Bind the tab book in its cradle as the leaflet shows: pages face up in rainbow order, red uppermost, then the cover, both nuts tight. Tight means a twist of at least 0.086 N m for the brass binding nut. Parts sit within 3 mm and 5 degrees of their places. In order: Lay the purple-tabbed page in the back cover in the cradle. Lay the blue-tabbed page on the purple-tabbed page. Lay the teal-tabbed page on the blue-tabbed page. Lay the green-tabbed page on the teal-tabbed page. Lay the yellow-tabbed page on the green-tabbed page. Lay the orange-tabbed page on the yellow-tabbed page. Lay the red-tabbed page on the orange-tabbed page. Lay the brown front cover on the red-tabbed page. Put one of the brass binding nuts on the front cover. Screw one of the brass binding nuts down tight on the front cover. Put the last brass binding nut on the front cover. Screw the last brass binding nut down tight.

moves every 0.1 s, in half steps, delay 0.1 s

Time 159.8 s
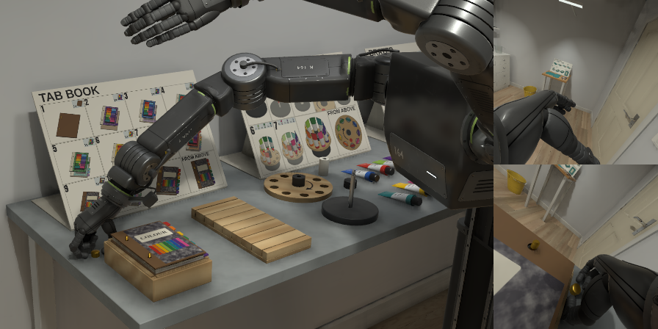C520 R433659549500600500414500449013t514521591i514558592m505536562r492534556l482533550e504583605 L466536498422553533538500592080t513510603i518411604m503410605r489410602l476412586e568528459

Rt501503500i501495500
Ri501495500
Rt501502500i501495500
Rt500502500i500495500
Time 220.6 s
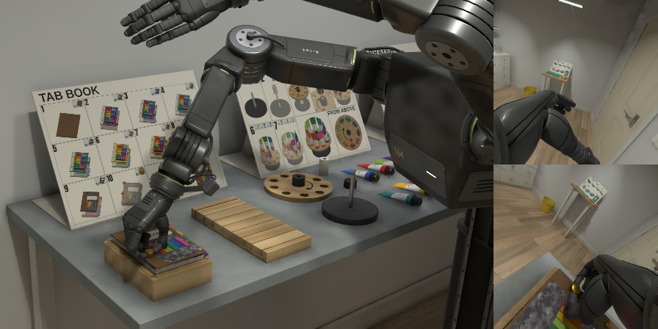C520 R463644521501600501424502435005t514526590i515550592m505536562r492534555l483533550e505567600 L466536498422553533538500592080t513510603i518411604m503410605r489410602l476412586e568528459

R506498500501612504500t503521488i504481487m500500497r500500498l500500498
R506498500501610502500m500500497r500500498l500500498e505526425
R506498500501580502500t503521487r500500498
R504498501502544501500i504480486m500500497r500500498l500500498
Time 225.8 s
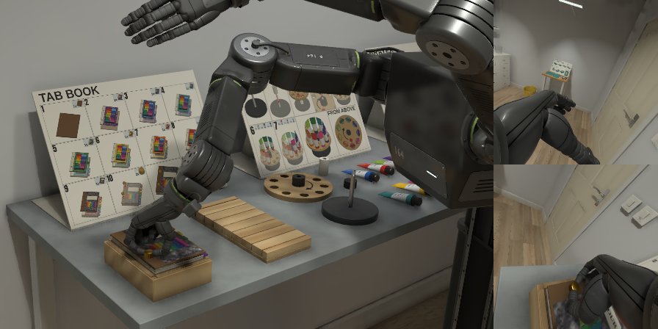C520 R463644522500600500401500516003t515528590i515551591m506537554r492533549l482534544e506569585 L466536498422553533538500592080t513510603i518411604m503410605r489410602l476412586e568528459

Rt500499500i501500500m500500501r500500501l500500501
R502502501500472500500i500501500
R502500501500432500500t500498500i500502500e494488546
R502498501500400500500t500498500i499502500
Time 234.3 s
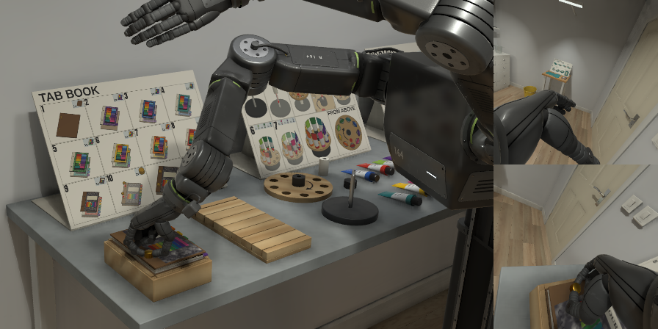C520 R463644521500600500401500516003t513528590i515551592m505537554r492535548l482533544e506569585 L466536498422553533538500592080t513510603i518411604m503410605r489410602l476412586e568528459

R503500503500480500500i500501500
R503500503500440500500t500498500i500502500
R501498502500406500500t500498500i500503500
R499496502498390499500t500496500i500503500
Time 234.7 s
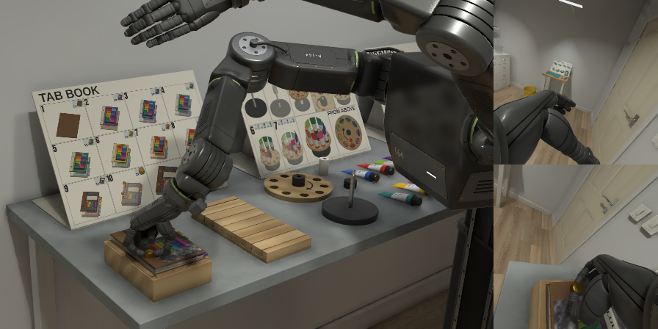C520 R463644521500600501400500496006t513526591i515553591m505537555r492534549l482533545e505569588 L466536498422553533539500592080t513510603i518411604m503410605r489410602l476412586e568528459

R500496500498384499500t500496500i499504500
R498496499498382499500t500498500i499502500m500500502r500500502l500500502
R498496499498408501500t501505500i500496500m500500508r500500506l500499505
R498498499495450503500t501505500
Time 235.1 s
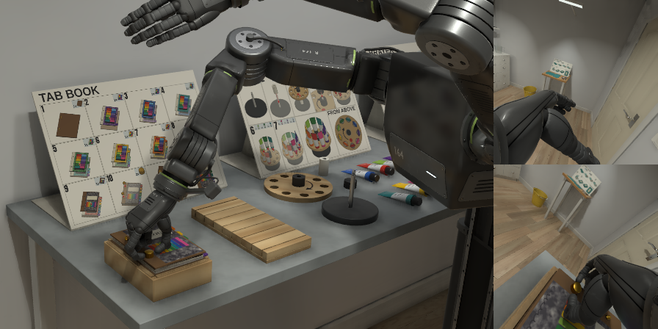C520 R463644522501600502427502432011t513523591i514556591m505536556r492534550l482533546e505568600 L466536498422553533539500592080t513510603i518411604m503410605r489410602l476412586e568528459

hold
R502500501498498499500t501497500i501495500
R502498501501526498500t500498499i500499499
R502498501501562498500t501507496i501492496m500500498r500500499l501501499
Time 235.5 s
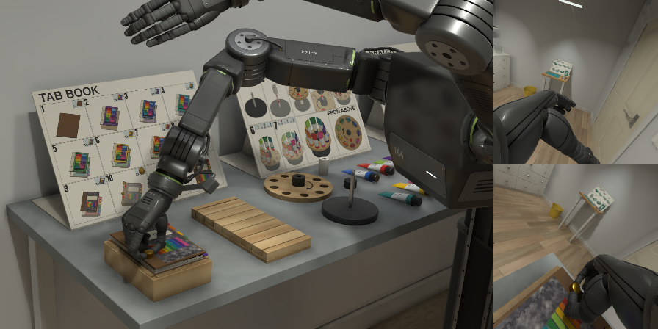C520 R463644521500600500436500423006t514525591i515552592m505536562r492534555l482532550e505569603 L466536498422553533538500592080t513510603i518411604m503410605r489410602l476412586e568528459

R502496501500592500500t502516492i503485491m500500497r500500497l501501498
R502496501499608502500t503520489i504482488
R504496501501612504500m500500497l500500498
R506498502501612502500i504482488r500500498
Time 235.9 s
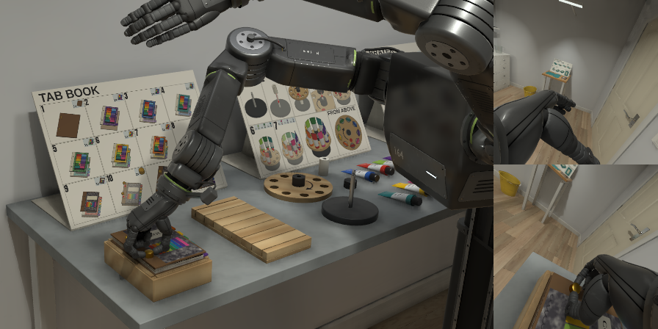C520 R463644522502600500405501468004t513527590i515550591m505537560r492534553l482533548e505568597 L466536498422553533538500592080t513510603i518411604m503410605r489410602l476412586e568528459

R506498502501590502500t502510496i502490495m500500499r500500499
R506498502501556502500t500499500i500499500m500500502r500500501l500500501
R504500501500500500500t500498500i499501500m500500502
R503498503500446500500t500497500i499502500
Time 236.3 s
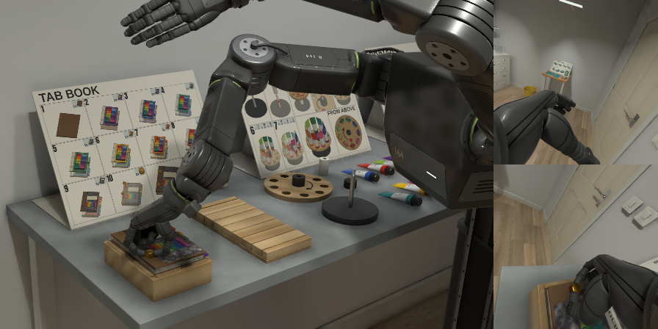C520 R463644521500600500401500515004t513526590i516551592m505536559r492533552l482533547e506569586 L466536498422553533538500592080t513510603i518411604m503410605r489410602l476412586e568528459

R501498502500406500500t500497501i499502500
R501496502500388500500t500497500i500503499e494490569
R500496500500384500500t500499499
R498496499498386499500t500501499
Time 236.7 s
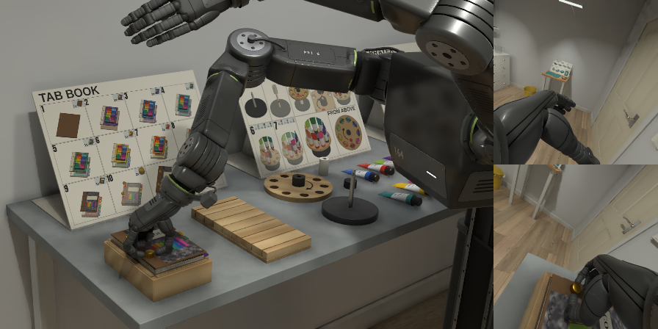C520 R463644522501600501408501462009t513523590i515554591m505537560r492534553l482533548e505568595 L466536498422553533539500592080t513510603i518411604m503410605r489410602l476412586e568528459

R498496499496408501500t502505500i500496501m500500502r500500502l500500502
Rt502504501i500496501
R500498500t501504501i500496501m500500502
R502498501499498502500t500498500i500499500
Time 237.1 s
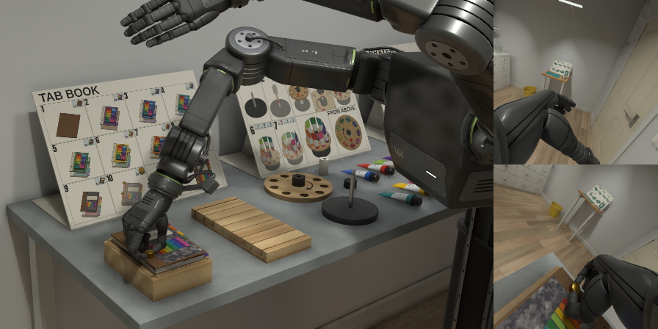C520 R463644521500600501436501423005t514526591i515552592m505536562r492533555l482533550e505568602 L466536498422553533538500592080t513510603i518411604m503410605r489410602l476412586e568528459

R502498501500522500500t501506496i502493496m500500499r500500499l500500499
R502498501501558498500t502514492i503486491m500500497r500500498l500500498
R502496501500590500500t503520489i504481487l501500498
R502496501499606502500i503482488m500500497r500500497l501501498
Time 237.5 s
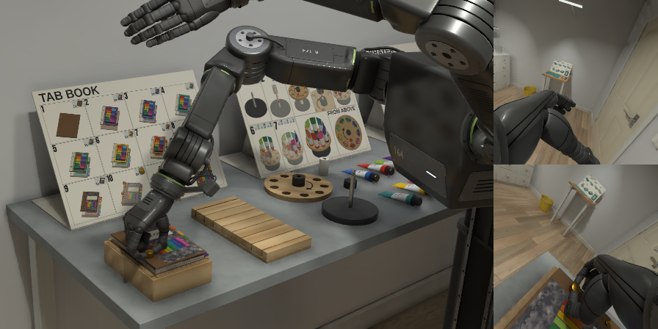C520 R463644521501600501422501437004t514527590i516551591m505536560r492534554l482533548e505568601 L466536498422553533538500592080t513510603i518411604m503410605r489410602l476412586e568528459

R504496501499612502500t504520489i504481487m500500497l501501498
R506498502501612502500r500500498e508508417
R506500502501592502500m500500497r500500498l500500498
R504500501501556502500t505520488r500500498l500500498
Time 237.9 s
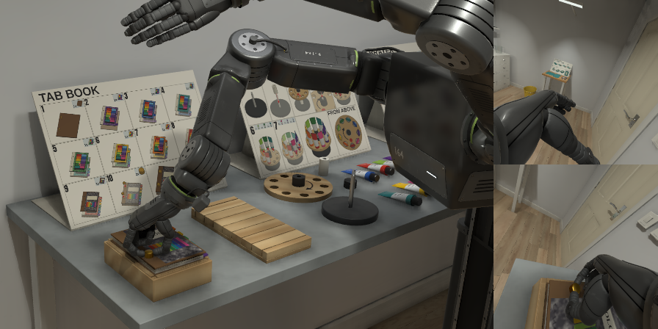C520 R463644521501600500400501499003t512527590i515551592m505536557r492534551l483534546e505568591 L466536498422553533538500592080t513510603i518411604m503410605r489410602l476412586e568527459

R503500503
Rm500500498r500501498l500500498
hold
hold
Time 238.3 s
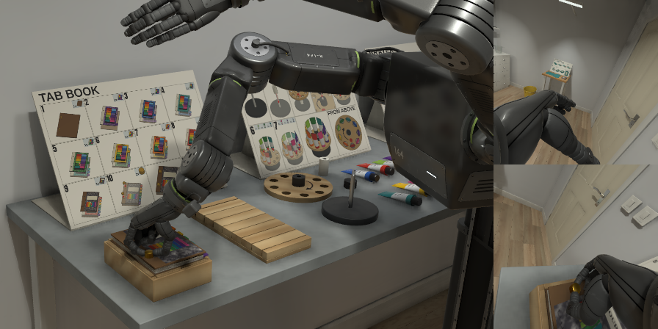C520 R463644521500600500401500515003t512528590i515551592m505536554r492534549l482534544e506568585 L466536498422553533538500592080t513510603i518411604m503410605r489410602l476412586e568527459

R503500503501504498500t503511495i502489494
R503500503500500500500t499500500i500499500m500500501r500499501l500500501
R503500503500466500500t500499500i500501500
R501500502500424500500t500498500i500502500
R502498501500396500500t500497500i500502500
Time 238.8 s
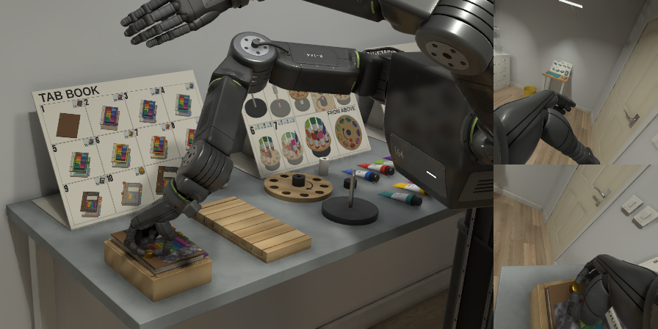C520 R463644522500600500401500511004t511527590i515551592m505536554r492534549l482534544e506568586 L466536498422553533538500592080t513510603i518411604m503410605r489410602l476412586e568528459

R500496500500386500500t500497500i500503500
R500496500498384499500t499496500i499504500
R498496499498390501500t503502500i500501500m500500508r499500506l500499506
R498496499495424503500t503504500e499506527
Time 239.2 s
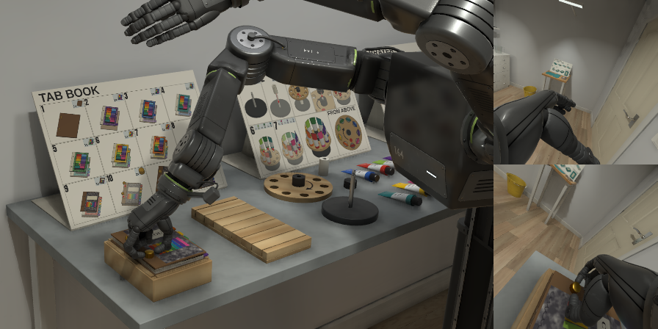C520 R463644522501600502415502448009t512523590i515555591m505536555r492533549l482534544e505567598 L466536498422553533539500592080t513510603i518411604m503410605r489410602l476412586e568528459

R500498500i500500501
R500498500t501503500i500501500
R502498501500504500500t500500499i500498499
R502498501501538498500t501506497i501492496m500500498r500501499l501500499
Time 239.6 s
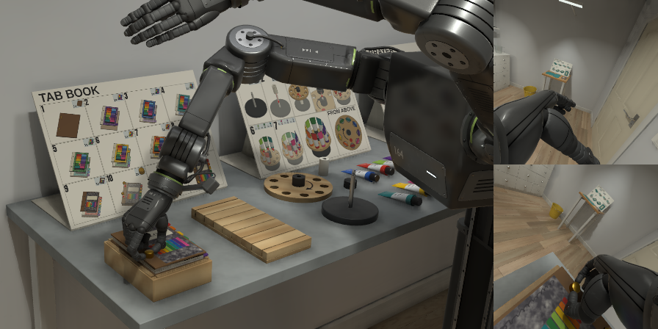C520 R463644522500600500437500423006t514526590i515555592m505536562r491533555l482533550e505567602 L466536498422553533538500592080t513510603i518411604m503410605r489410602l476412586e568527459

R502496501501574498500t502513493i503485492m500500497r500500497l501500498
R502496501500598500500t503519489i504482489
R504496499499608502500i503483490m500500497r500500498l501500498
R504496499501612502500t504519489i502482490r500500498l501500498
